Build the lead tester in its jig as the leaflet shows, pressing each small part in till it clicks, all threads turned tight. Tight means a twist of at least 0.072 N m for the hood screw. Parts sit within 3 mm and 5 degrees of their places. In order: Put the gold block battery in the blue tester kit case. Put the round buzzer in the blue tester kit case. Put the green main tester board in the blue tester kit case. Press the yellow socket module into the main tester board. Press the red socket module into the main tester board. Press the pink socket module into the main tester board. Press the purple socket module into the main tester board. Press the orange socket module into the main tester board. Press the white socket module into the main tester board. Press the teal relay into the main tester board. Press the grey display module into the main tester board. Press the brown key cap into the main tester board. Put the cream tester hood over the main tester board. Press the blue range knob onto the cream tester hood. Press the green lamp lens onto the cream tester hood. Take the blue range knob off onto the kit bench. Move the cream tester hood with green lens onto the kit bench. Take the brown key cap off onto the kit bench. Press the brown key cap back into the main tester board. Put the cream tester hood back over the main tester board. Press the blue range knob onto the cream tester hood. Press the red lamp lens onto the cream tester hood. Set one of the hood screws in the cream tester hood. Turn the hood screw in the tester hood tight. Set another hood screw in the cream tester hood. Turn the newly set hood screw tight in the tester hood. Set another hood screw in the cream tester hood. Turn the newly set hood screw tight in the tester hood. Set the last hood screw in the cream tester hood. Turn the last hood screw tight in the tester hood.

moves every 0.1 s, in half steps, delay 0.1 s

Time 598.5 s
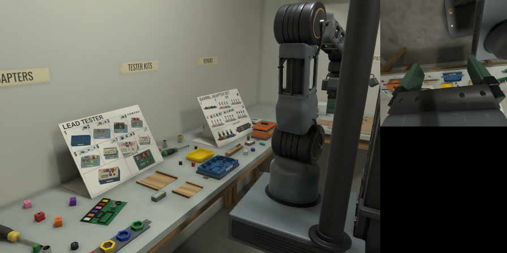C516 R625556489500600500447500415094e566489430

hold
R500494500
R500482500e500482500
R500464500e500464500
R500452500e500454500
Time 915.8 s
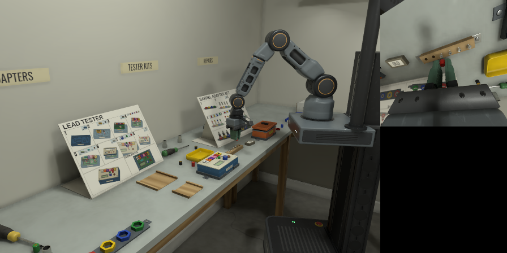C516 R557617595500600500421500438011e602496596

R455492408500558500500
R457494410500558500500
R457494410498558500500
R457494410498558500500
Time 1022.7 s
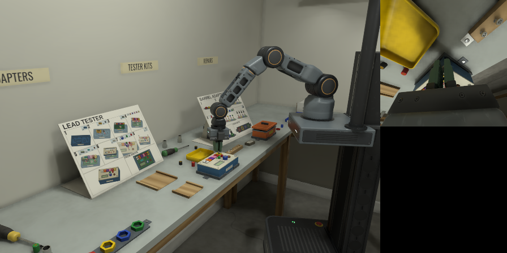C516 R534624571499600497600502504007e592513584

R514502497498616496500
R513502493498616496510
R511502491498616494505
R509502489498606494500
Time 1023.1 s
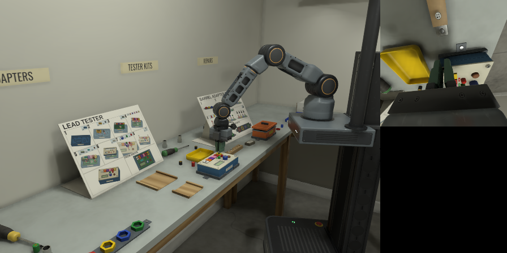C516 R537624570498600497569499428012e593512584

R507504492498568496500
R502500498500518498500
R498502504500458500500
R493502510500410504500
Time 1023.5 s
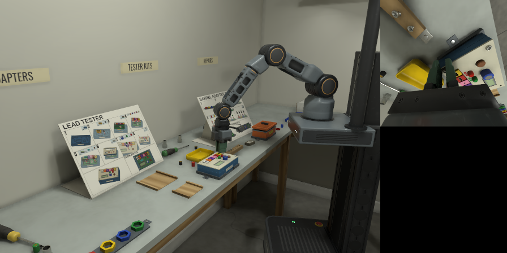C516 R537624569499600497563498422012e593512583

R489502509500388504500
R485502507502382504500
R484500503502382504500
R484500501500384504488
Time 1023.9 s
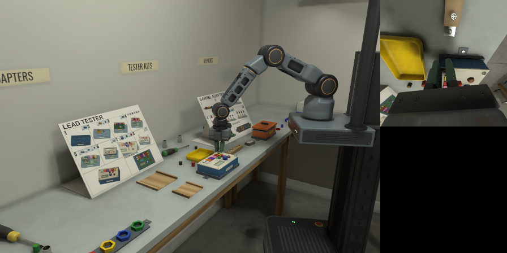C516 R535624571499600497599501486012e592513584

R486500499500384504500
R488500497502392504500
R492500497502432504500
hold
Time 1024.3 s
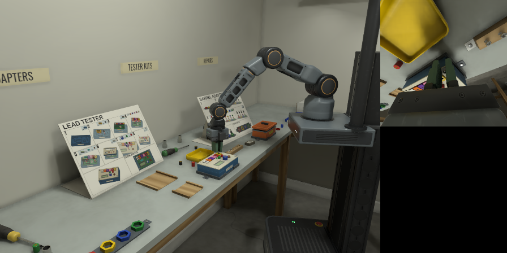C516 R532624570499600497584502554012e592515584

R498500500500496500500
hold
hold
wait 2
R506502502498548498500
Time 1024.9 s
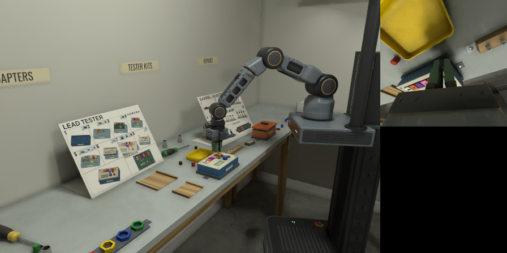C516 R532624570499600497583502556008e592515584

R510502505498594498500
R514502503498614496500
R514502501498614496500
R514500497498614494500
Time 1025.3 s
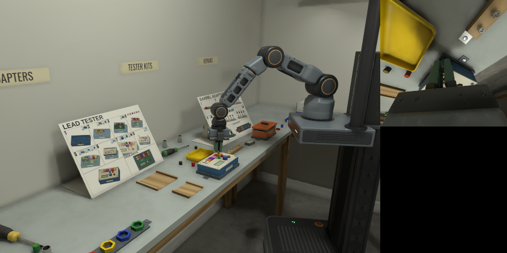C516 R534624571498600497600501494008e593513584

R512500495498610494510
R508500495498584496505
R504500494498556498500
R504500496498542498500
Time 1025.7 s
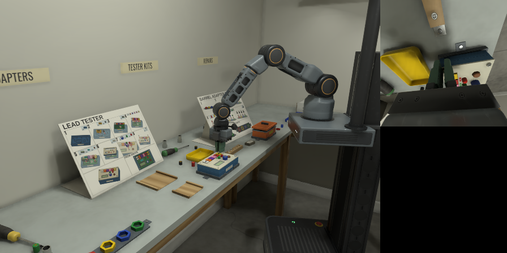C516 R536624570498600497573499432008e593512583

R504500496498538498500
R504500496498536498500
R502500496498534498500
R500500498500522498500
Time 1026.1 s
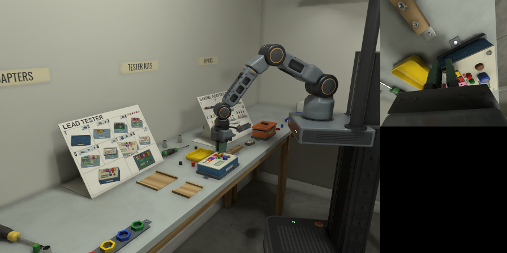C516 R537624569499600497551498414013e593512583

R500502500500500500500
R498502506500454502500
R493502510502410502500
R487502509502388504500
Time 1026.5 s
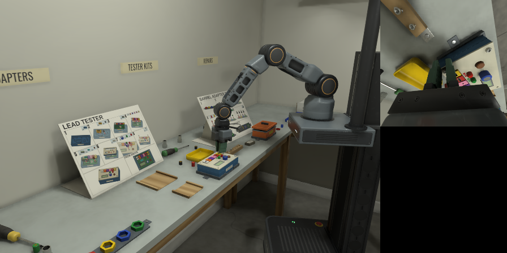C516 R537624570499600497572498430013e593512584

R485502507500384504500
R486500503500384504500
R486500501502384504487
R486502499502384504500
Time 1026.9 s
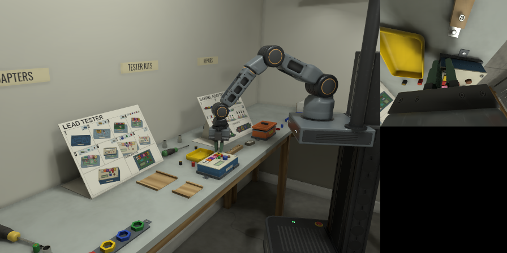C516 R534624571499600497600501508013e592514584

R488500497502392504500
R490500497500432504500
R496500500500474502500
R498500500
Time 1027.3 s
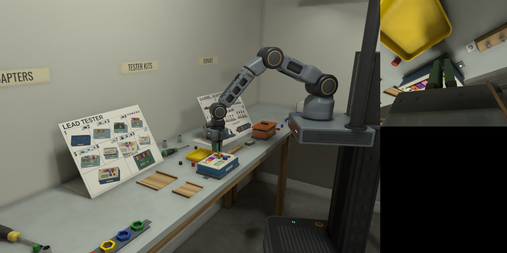C516 R532624570499600497583503556008e592515584

hold
hold
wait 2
R504502502500548498500
R510502505498596498500
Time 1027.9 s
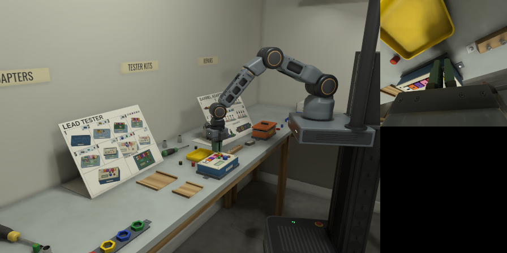C516 R533624570499600497589502546008e592515584

R512502503498616496500
R514502501498616496500
R514500497500616496500
R512500495498610494510
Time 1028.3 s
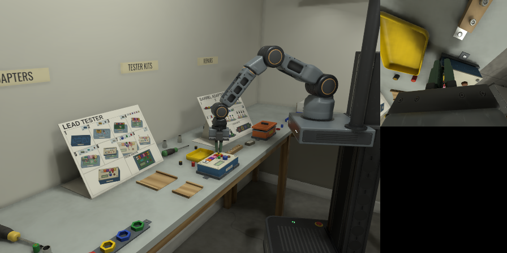C516 R535624570498600497597501474008e593512584

R508500495498584496505
R506500496498556496500
R504500496498542498500
R502500496498538498500
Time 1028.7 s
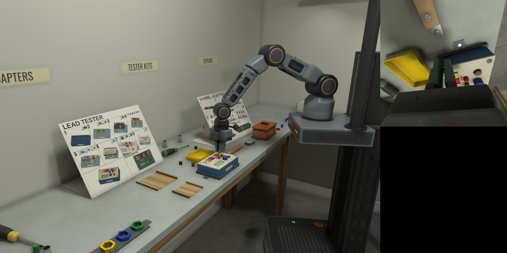C516 R537624569499600497568498426017e593512584

R502500496500538498500
R502500496500536498500
R502502498500522500500
R502502500500500500500
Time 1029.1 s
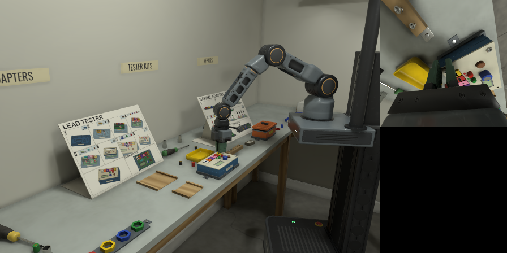C516 R537624569499600497545498411012e593512583

R498500506500454500500
R493502510500410502500
R489502509500388504500
R487502507502384504500
